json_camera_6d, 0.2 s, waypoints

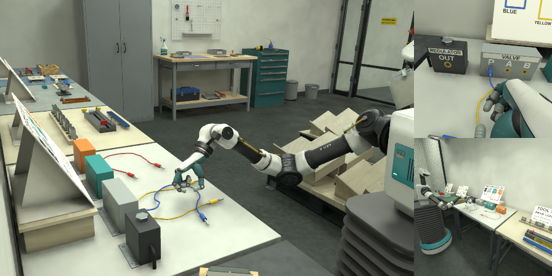R -55 180 1165, 12 97 -21, -95 6 -29, 11, tips 18 29 106, 17 66 108, 6 43 74, -10 40 66, -22 39 60. Base. Camera 612, 3 -95 -32
{"arm": {"position": [-0.055, 0.180, 1.165], "rotation": [0.273, -0.234, -0.933, -0.954, 0.058, -0.294], "gripper": 0.011, "thumb": [0.018, 0.029, 0.106], "index": [0.017, 0.066, 0.108], "middle": [0.006, 0.043, 0.074], "ring": [-0.010, 0.040, 0.066], "little": [-0.022, 0.039, 0.060]}, "base": [0.000, 0.000, 0.000]}

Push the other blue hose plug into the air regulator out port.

{"arm": {"position": [-0.036, 0.189, 1.172], "rotation": [0.369, -0.237, -0.899, -0.911, 0.101, -0.400], "gripper": 0.012, "thumb": [0.017, 0.028, 0.106], "index": [0.017, 0.066, 0.107], "middle": [0.006, 0.043, 0.074], "ring": [-0.010, 0.040, 0.066], "little": [-0.021, 0.039, 0.060]}, "base": [0.000, 0.000, 0.001]}
